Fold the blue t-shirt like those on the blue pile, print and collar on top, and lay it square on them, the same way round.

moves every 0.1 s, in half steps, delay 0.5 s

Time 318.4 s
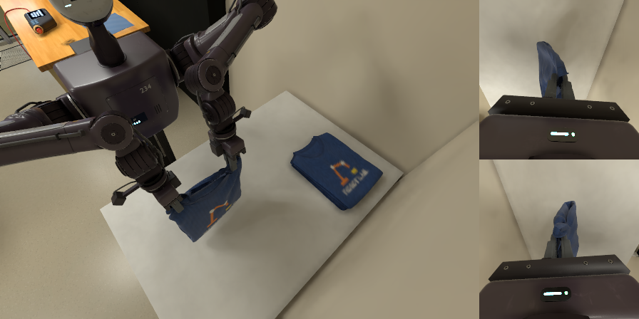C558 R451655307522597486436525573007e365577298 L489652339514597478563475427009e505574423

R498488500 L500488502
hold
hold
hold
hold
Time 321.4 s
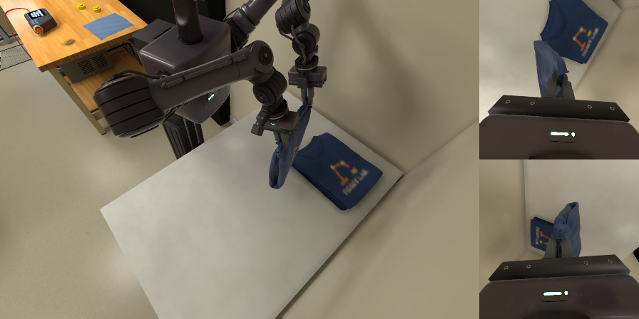C558 R532645357530595490418531548007e447571322 L557642400524595481582470452008e540568486

hold
hold
hold
hold
hold
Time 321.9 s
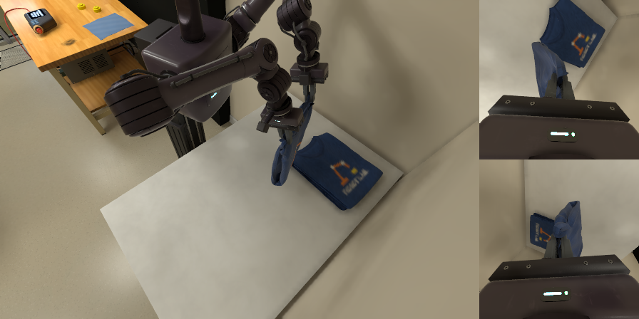C558 R533645358531595491417531547007e451571324 L558642401526595482583469453008e541568489

L498498500500500500500
hold
hold
hold
hold
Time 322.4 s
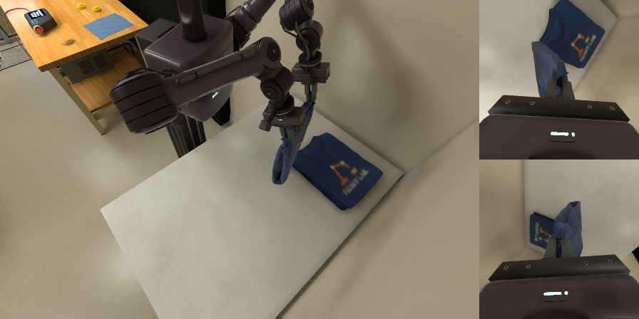C558 R535645359531595491417531547007e451571324 L559642402525595482583469453008e541568489

L496498502
R500498500 L500498500
R508500499498500498500 L510500499500500498500
R514500497 L518500497
R516500497498502498500 L520500496498500496500
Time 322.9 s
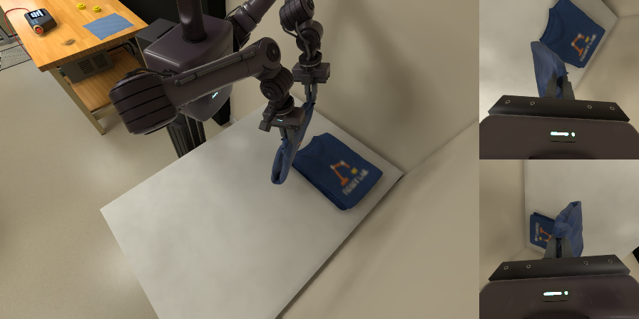C558 R535645359531595491417531547007e451571324 L559642402525595482583469453008e542568489

R518498495498502496500 L523500494498502496500
R520498496498502496500 L525500494498502496500
R522500496498502496500 L529500492498502494500
R527500494498502494500 L533500491498502494500
R529500492498502494500 L535498491498502494500
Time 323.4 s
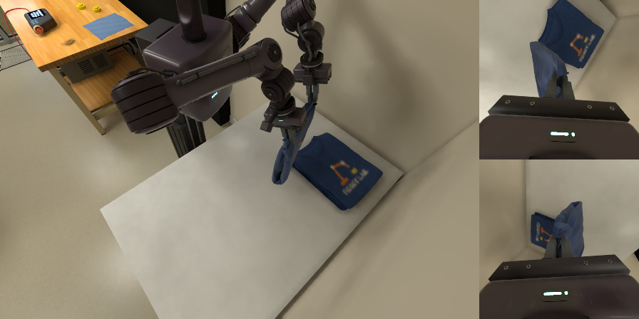C558 R536646358531594490417532546007e453571324 L561642402525595482582469453008e542569489

R529500492498502494500 L537498489498502494500
R531500492498502494500 L537500489496502494500e503502486
R533500493496504494500 L539500489496502494500
R535498493496504494500e523498514 L543500489497502492500
R537498493496502494500e523498514 L545500487499502492500
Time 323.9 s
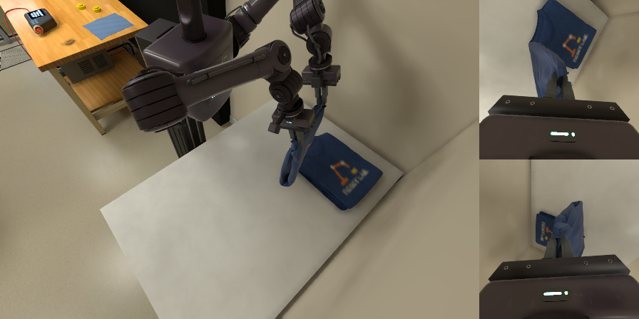C558 R543646357535593488420536548007e456572326 L569643399529594480580465451008e543570487

R537500491497502492500e523502510 L545500487499502492500
R537502491499504492500 L545500485498502494500
R537500491499504492500 L547500486497504492500
R539498491497504492500 L547500486497504492500
R541500491496504494500 L547500486497502492500
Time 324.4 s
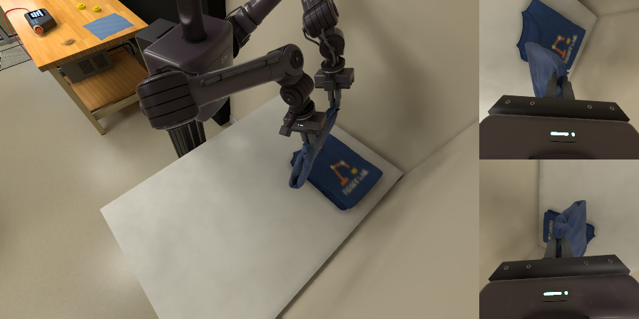C558 R553646354539591486423540550007e462572328 L581643396533592477577460450008e545571485

R541500491496504494500 L549500486497504492500
R541500489497504492500 L551500486499504492500e506508474
R541498489497504490500 L549500484499504492500e508512475
R541500491497504492500 L547500484497504490500e518524477
R541500489499504492500 L549500484497502490500e520526479
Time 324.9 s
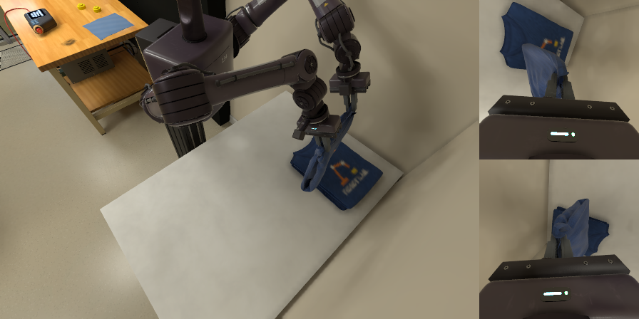C558 R564647352544588482428546552007e468573330 L595644391538589475572454448008e547573480

R541500491499504492500 L551500486497502492500
R541500491497504492500 L547500484499504492500
R539498491497504492500 L547498484499504492500
R537498491497504492500e528510522 L545498485497504492500
R537500491497504492500 L543500485497504492500e514528475
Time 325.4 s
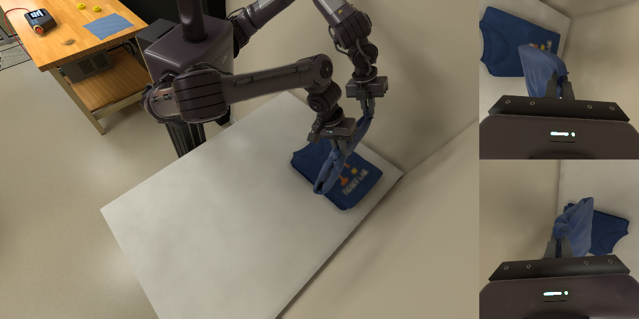C558 R577648349548585478433552553007e475576334 L609645387543586472567448446008e550576475

R537498491497504492500 L545500487499502492500e516534471
R537498491498504494500 L545500487499502492500e510526469
R535500491498504494500 L541500485497504492500
R533500491497502492500 L537500485497504492500
R531498492497502492500 L537498487499502492500
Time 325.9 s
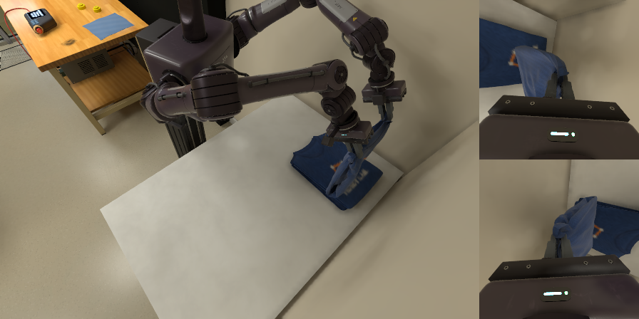C558 R589648346553581475439557555007e482578339 L623645382547582468562443445008e553581470

R529498494498504494500 L535496489499502492500
R527498494498504494500 L533498489498502494500
R525498494 L531500490498502494500e507534466
R523498492498502496500 L527500490498502494500
R521500494498502494500 L525500492498502494500
